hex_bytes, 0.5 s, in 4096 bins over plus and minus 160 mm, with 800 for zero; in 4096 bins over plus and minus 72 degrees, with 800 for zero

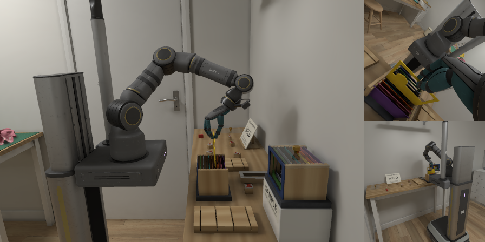R 103 279 867, -6 100 -4, -100 -6 -1, 0, tips 13 31 104, 20 45 105, 5 44 105. Base. Camera 1296, -1 24 97, 100 5 0

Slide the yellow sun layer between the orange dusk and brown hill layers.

7FC7FB851800800800FFF800800800800800800800800800800800800
